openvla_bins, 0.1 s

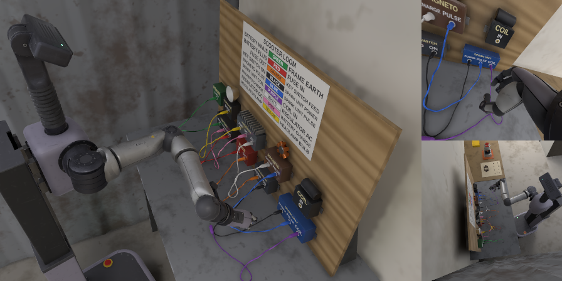R 100 260 1079, 6 44 90, 99 8 -11, 12, tips 14 22 90, 14 57 91, 5 36 62, -9 34 56. Base. Camera 1062, 0 -76 -65

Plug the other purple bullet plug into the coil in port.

120 137 137 121 113 114 38 128 128 128 128 128 128 128 128 128 128 128 128 128 128 128
